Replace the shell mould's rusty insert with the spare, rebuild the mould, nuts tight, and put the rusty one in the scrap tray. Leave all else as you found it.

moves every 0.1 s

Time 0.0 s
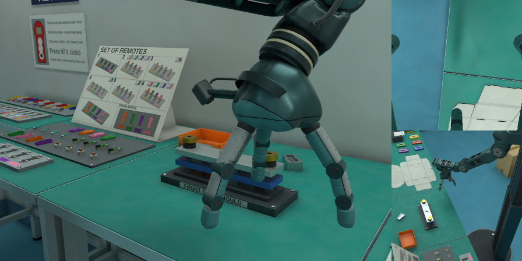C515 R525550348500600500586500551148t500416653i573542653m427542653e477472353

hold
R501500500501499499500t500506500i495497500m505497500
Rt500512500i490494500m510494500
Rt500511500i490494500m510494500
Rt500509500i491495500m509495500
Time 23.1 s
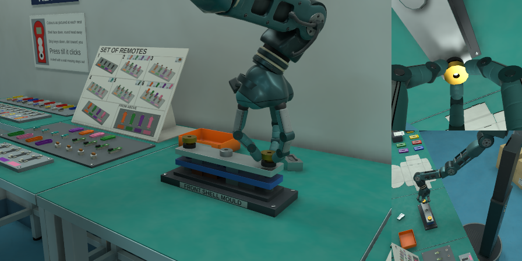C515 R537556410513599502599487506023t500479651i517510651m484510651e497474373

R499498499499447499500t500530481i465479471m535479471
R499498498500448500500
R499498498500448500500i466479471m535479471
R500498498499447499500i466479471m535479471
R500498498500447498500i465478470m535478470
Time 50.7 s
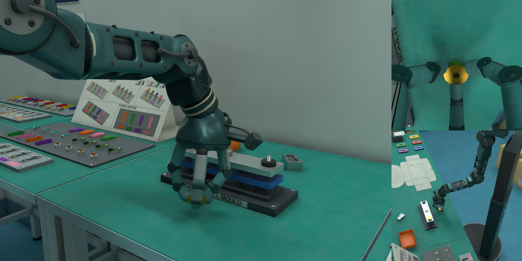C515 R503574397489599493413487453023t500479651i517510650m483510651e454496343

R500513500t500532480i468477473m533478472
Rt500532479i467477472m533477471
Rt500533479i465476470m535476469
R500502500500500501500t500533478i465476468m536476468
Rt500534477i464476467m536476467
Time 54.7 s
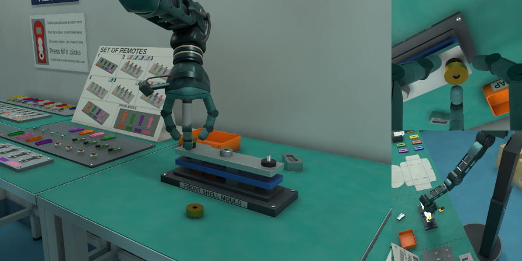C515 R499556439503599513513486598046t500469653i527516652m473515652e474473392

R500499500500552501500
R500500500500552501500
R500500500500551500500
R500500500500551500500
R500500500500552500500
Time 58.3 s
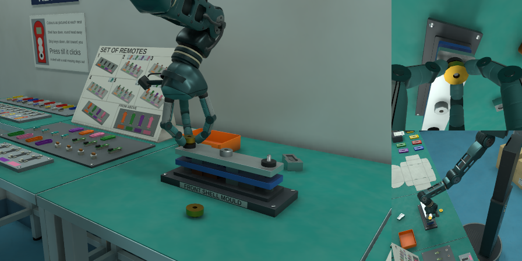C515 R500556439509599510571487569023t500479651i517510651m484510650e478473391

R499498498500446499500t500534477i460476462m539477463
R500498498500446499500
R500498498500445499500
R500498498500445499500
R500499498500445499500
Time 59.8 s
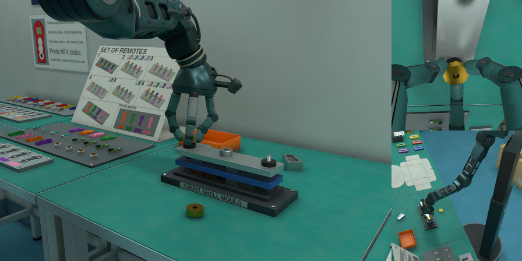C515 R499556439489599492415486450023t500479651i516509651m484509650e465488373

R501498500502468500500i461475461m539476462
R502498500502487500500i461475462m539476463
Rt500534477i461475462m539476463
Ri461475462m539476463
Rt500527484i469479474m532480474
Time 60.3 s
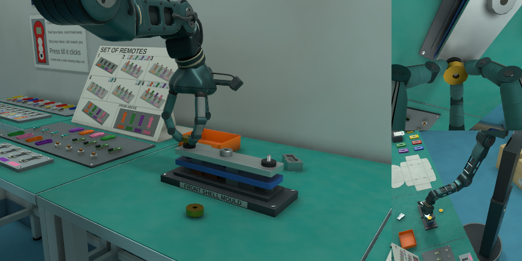C515 R499556439493599489441487421023t500479651i516509651m484509650e466488371

R502498501500501500500t500510496i488492494m512492494
R501498500500502500500t500499500i500500501m500500501
R501499500501504500500t500499500i501500500m499500500
R502499500501508500500t500499499i501501499m499500499
R501500500501525500500t500499500i501501499m499500499
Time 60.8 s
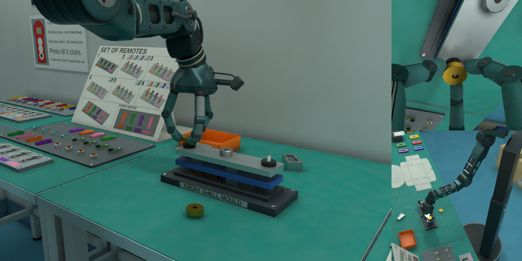C515 R500556438492599490436487424028t500476651i518510651m480511652e466488371

R501500500500543500500t500497500i503502500m498501499
R501500500500551500500t500497500
R501500500500553500500
R500499501501553500500t500501500
R500499500500553500500
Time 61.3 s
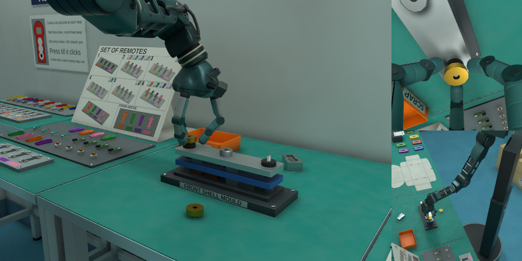C515 R500556439487599502402487512034t500473651i521512651m478513651e466485378

R500500500500553500500
R500500500500552500500
R499500500500552500500t500499500i503502500m498501500
R499499500500553500500t500498501i504502501m497502501
R500499500500553500500
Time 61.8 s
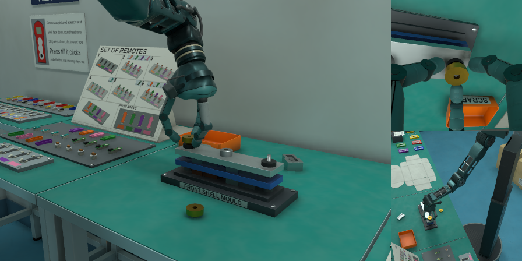C515 R499556439493599512446487583037t500473651i523513652m477513651e470478388

R500500500500553500500t500498501
R500500500500552501500t500498500i502501500m499501501
R500499500500552501500
R500499500500553500500t500499500
R500500500500553500500m499500500
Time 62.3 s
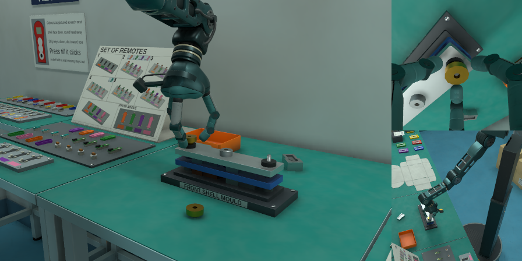C515 R499556439507599512547486587042t500471652i526515652m475515652e476472392

R500500500500552500500
R500500500500552501500
R500500500500553501500
R500500500501553500500
R500500500500552500500
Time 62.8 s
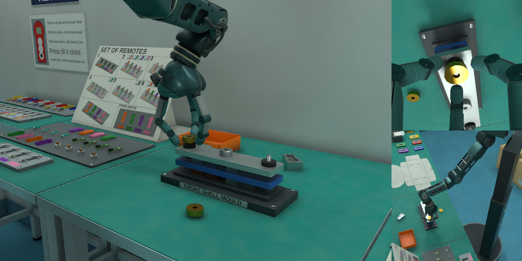C515 R499556439514599501599486510043t500470652i526515652m474515652e478477386

R500500500500552500500
R500500501501553500500
R500500500501553500500
R500500500500553500500
R500500500500552500500
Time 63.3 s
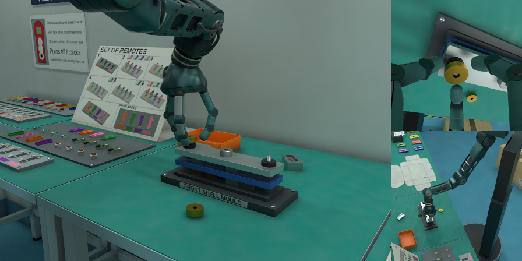C515 R499556439509599490563486424043t500470652i526515652m474515652e473484376

R501500500500552500500
R501500500501552500500
R500500500501552500500
R499501500500549500500
R500500500500531500500
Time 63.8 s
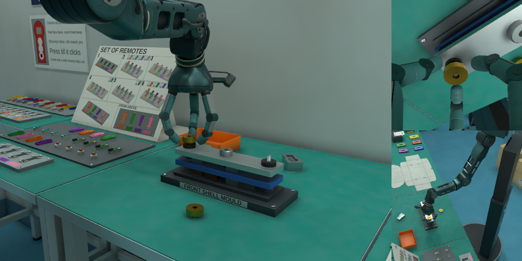C515 R500556439498599487484487402043t500470652i526515652m474515652e468488371

R499500500500512500500
hold
hold
R500500500500498500500t500502500i498499500m502499500
R500500500500497500500t500504500i496498500m504498500
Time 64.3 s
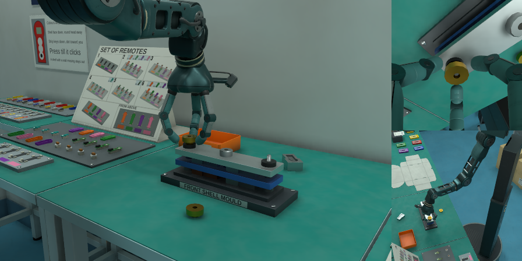C515 R500556439497599487475487404041t500471652i525514652m475514652e467488371

R500500499500497500500t500504500
R500500499500497500500t500504500i496498500m504498500
R500500500500497500500t500504500i496498500m504498500
R500500500500493500500t500504500i496498500m504498500
R500500500500475500500t500503499i496498498m504497498
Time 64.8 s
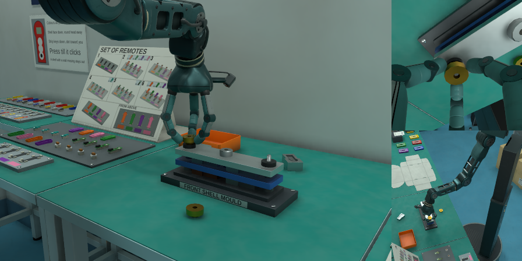C515 R500556439499599487487487402029t500476653i519511652m480511652e467488371

R499500499500457500500t500515493i481489490m519489489
R499500499500449500500t500527484i468482476m533481475
R500499500500448500500t500535476i460477464m540477464
R499499500500448500500t500535476i461477464m539477464
R499498500500447500500t500531481i466480471m534480472
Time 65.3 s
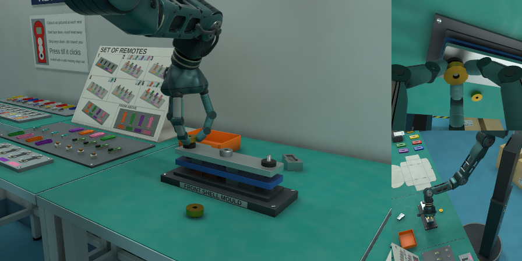C515 R500556439510599491571487431023t500479651i517510650m483510650e472485375

R499498500500447500500t500526485i470483477m530483478
R499498499499448500500
R499498499499448500500
R499498499499447500500t500530482i466480472m534480473
R499498499500447500500t500533479i463478467m537478468
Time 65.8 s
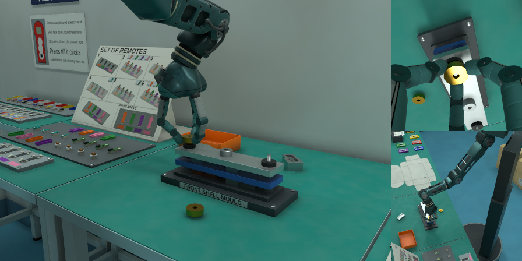C515 R500556439513599503597487519023t500479651i517510650m483510650e477478385

R499498498500447500500t500536475i460476461m540477462
R499498498499448499500
R499498498499448499500
R499498498500447499500
R500498498500447499500
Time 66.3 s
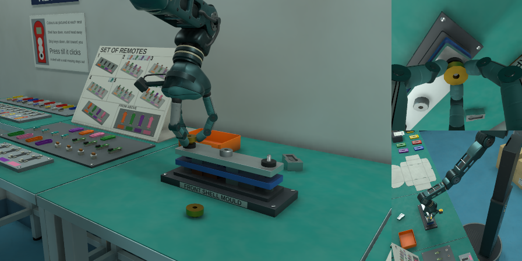C515 R500556439504599513539487591023t500479651i516510650m483510650e477472392

R500498498500447499500
R500498498500447499500
R501498498500447498500
R501498498501447498500
R501498498501447499500
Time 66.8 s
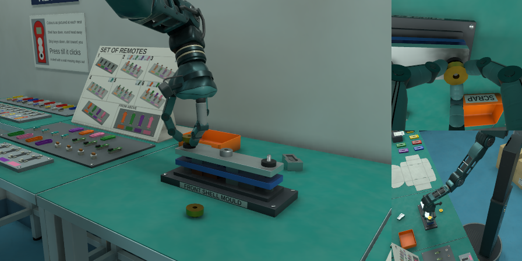C515 R499556439493599511455487588023t500479651i516509650m483510650e471476390

R501498498501447499500
R501498499501447499500
R502498499501447499500
R502498499501447499500
R501498499501447499500
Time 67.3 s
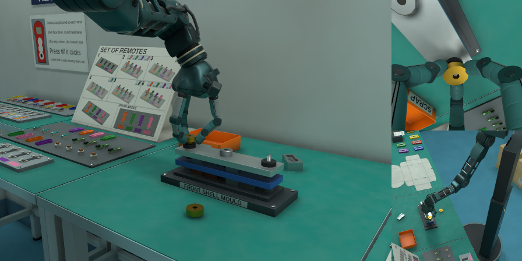C515 R499556439486599499401487504023t500479651i516509650m483510650e466484380

R501498500502447499500i461476462m540476463
R501498500502447500500i461476462m540476463
R501498500501447500500i461476462m539476463
R501498500501451500500i461476462m539476463
R502498501502469500500i461476462m539476463
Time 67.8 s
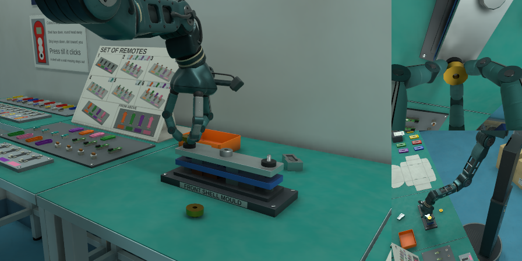C515 R499556439492599489437486424023t500479651i516509650m483510650e466488372

R502498501502488500500i461476462m539476463
Ri461476462m539476463
Ri461476462m539476463
Rt500529483i468480474m532480475
R502498501500501500500t500510496i488492494m512492494
R502498500500502500500t500499500i500500501m500500501
R501498500501504500500t500499500i501500500m499500500
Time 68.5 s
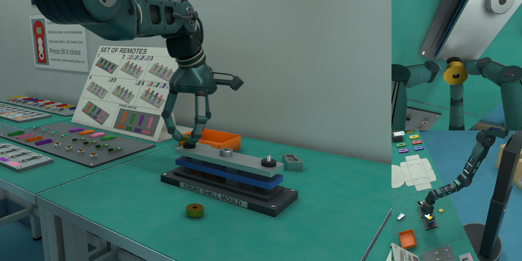C515 R499556439492599489440486421026t500477651i517510651m482510651e466488372

R501499500501508500500t500499499i501501499m499500499
R501500500500525500500t500499500i501501499m499500499
R501500500500542500500t500497500i503502500m498501499
R501500500500551500500t500497500
R501500500500553500500i502501500
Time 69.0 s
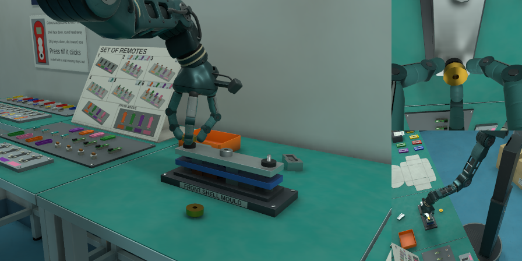C515 R500556438487599495408487464033t500473651i520512651m479512651e465487375

R500499500500553499500t500501500
R500500500500553499500
R500500500500553500500
R499500500500552501500t500499500i502501500m498501500
R499499500500552500500t500498501i504502501m497502501
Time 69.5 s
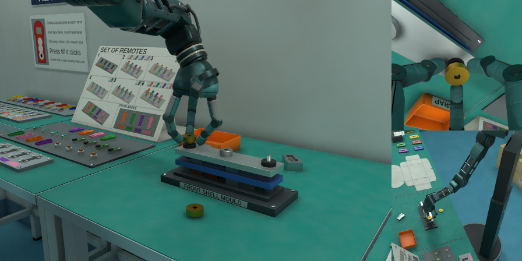C515 R500556439489599508419487556034t500474651i521512651m478513651e468481384

R500499499500553500500t500497501i504502501
R500500500500553500500t500497501i503502501m497502501
R500500500500553500500i502501501m498501501
R500499500500552500500
R500499500500552501500
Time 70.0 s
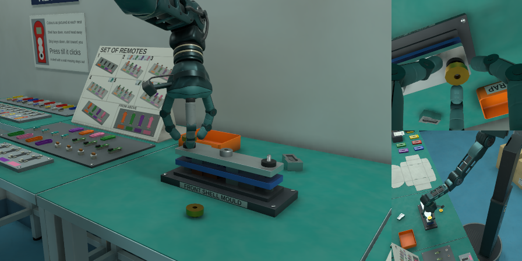C515 R499556439501599513501487599042t500470652i525515652m474515652e474474392

R500500500500553501500
R500500500500553500500i501500500
R500500500500552500500
R500500500501552500500
R500500500500553500500
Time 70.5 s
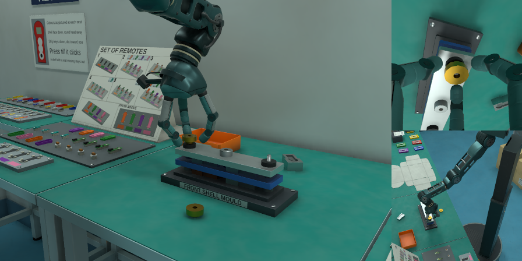C515 R500556439512599507582486555043t500470652i526515652m474515652e478474389

R499500500500553501500
R500500501501552501500
R500500500501552500500
R500500500500552500500
R500500500500553500500
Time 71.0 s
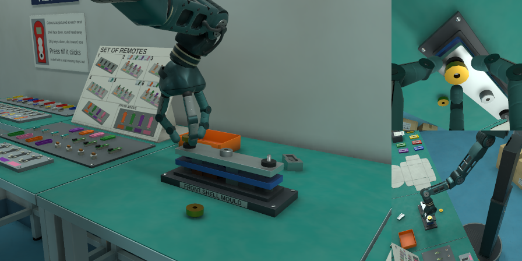C515 R499556439512599495592487463043t500470652i526515652m474515652e475481380

R501500500500553500500
R501500500500552500500
R501500500500552500500
R500500500501553500500
R500500500501553500500
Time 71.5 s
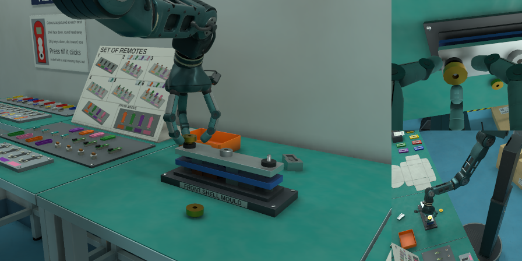C515 R500556439503599487520487403043t500470652i526515652m474515652e470487372

R499500500500549500500
R500500500500531500500
hold
hold
hold
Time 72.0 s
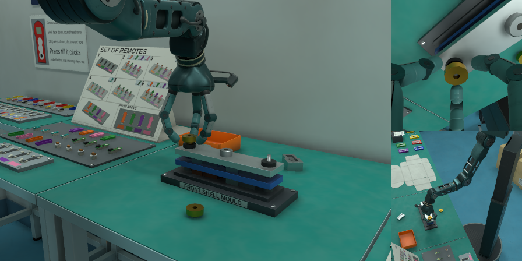C515 R500556439497599488474487404043t500470652i526515652m474515652e467488371

R499500500500499500500t500504500i496498500m504498500
R499500500500498500500
R500500500500497500500t500504500i496498500m504498500
R500500500500497500500t500504500i496498500m504498500
R500500500500496500500t500504500i496498500m504498500
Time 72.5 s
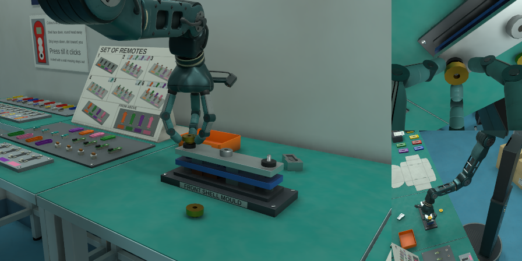C515 R500556439497599488478487403032t500476652i521512652m479512652e467488371

R500500500500492500500t500501500i499500500m501500500
R500500499500476500500t500510496i487493494m513493494
R499500499500458500500t500522489i474485483m527485483
R499499499500449500500t500527485i469482478m532481477
R500499499500447500500t500529483i466481474m534480473
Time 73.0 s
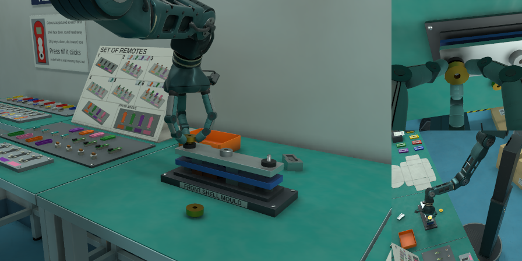C515 R499556439506599488539487409024t500479651i518510651m483510651e470487372

R500499499500447500500t500531481i464479470m536479470
R500498499500448500500t500531480i462478468m537479468
R500498499500448500500t500531480i462478467
R501498499499447500500m537479468
R501498499499447500500i461478466m537479467
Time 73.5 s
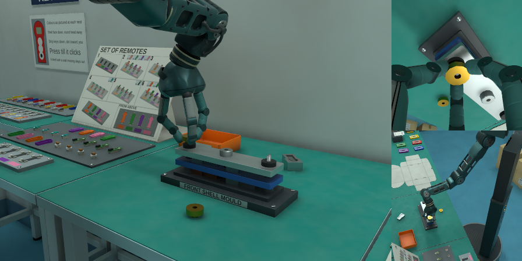C515 R499556439513599498597487481023t500480651i518510651m483510651e476481380

R501498499500448500500t500531479i461477465m538478466
R501498499500448500500
R501498499500447500500
R501498500499447499500t500533478i459476462m539478464
R500498500499448499500i459476461m540477463
